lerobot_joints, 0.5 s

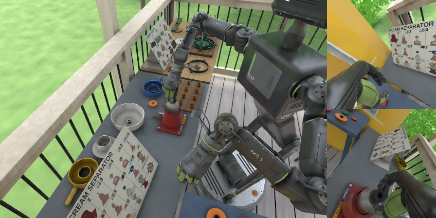R joints 80 77 -95 126 71 -43 14, 398 -236 217, -1 0 -100, 76 65 -1, 36, tips 15 21 124, 24 73 125, 6 73 125, -10 39 63, -22 39 59. L joints 64 47 -52 113 41 -99 65, 527 247 323, 5 2 -100, -94 -33 -5, 17, tips 15 -31 124, 24 -63 125, 6 -63 125, -10 -40 66, -21 -39 60. Torso joints 453. Base. Camera 697 518 964, -21 -66 -72, -95 32 -1
{"right_j1.pos": 79.7, "right_j2.pos": 76.8, "right_j3.pos": -95.3, "right_j4.pos": 126.0, "right_j5.pos": 70.9, "right_j6.pos": -43.2, "right_j7.pos": 14.3, "right_grip.pos": 38, "right_thumb_x.pos": 14.7, "right_thumb_y.pos": 21.3, "right_thumb_z.pos": 124.3, "right_index_x.pos": 24.2, "right_index_y.pos": 73.0, "right_index_z.pos": 125.4, "right_middle_x.pos": 5.9, "right_middle_y.pos": 72.5, "right_middle_z.pos": 125.2, "right_ring_x.pos": -9.8, "right_ring_y.pos": 39.2, "right_ring_z.pos": 63.4, "right_little_x.pos": -21.7, "right_little_y.pos": 39.3, "right_little_z.pos": 58.8, "left_j1.pos": 64.1, "left_j2.pos": 47.4, "left_j3.pos": -52.3, "left_j4.pos": 112.7, "left_j5.pos": 40.6, "left_j6.pos": -99.3, "left_j7.pos": 65.5, "left_grip.pos": 18, "left_thumb_x.pos": 15.1, "left_thumb_y.pos": -30.5, "left_thumb_z.pos": 124.3, "left_index_x.pos": 23.7, "left_index_y.pos": -62.6, "left_index_z.pos": 125.0, "left_middle_x.pos": 6.4, "left_middle_y.pos": -63.0, "left_middle_z.pos": 124.9, "left_ring_x.pos": -9.8, "left_ring_y.pos": -40.1, "left_ring_z.pos": 66.2, "left_little_x.pos": -21.4, "left_little_y.pos": -38.9, "left_little_z.pos": 59.9, "t1.pos": 453.0, "forward.pos": 0.0, "left.pos": 0.0, "turn_left.pos": 0.0}

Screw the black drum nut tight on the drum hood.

{"right_j1.pos": 78.6, "right_j2.pos": 69.5, "right_j3.pos": -90.7, "right_j4.pos": 107.9, "right_j5.pos": 113.8, "right_j6.pos": -56.6, "right_j7.pos": -56.5, "right_grip.pos": 32, "right_thumb_x.pos": 14.8, "right_thumb_y.pos": 23.8, "right_thumb_z.pos": 124.3, "right_index_x.pos": 23.2, "right_index_y.pos": 69.4, "right_index_z.pos": 125.4, "right_middle_x.pos": 5.9, "right_middle_y.pos": 70.0, "right_middle_z.pos": 125.2, "right_ring_x.pos": -9.8, "right_ring_y.pos": 40.3, "right_ring_z.pos": 65.7, "right_little_x.pos": -21.4, "right_little_y.pos": 39.4, "right_little_z.pos": 59.0, "left_j1.pos": 64.1, "left_j2.pos": 47.4, "left_j3.pos": -52.3, "left_j4.pos": 112.7, "left_j5.pos": 40.6, "left_j6.pos": -99.4, "left_j7.pos": 65.5, "left_grip.pos": 18, "left_thumb_x.pos": 15.2, "left_thumb_y.pos": -30.8, "left_thumb_z.pos": 125.0, "left_index_x.pos": 23.5, "left_index_y.pos": -62.0, "left_index_z.pos": 124.9, "left_middle_x.pos": 6.5, "left_middle_y.pos": -63.1, "left_middle_z.pos": 124.9, "left_ring_x.pos": -9.7, "left_ring_y.pos": -40.3, "left_ring_z.pos": 65.9, "left_little_x.pos": -21.2, "left_little_y.pos": -38.9, "left_little_z.pos": 60.0, "t1.pos": 453.0, "forward.pos": -0.2, "left.pos": -0.2, "turn_left.pos": 0.0}
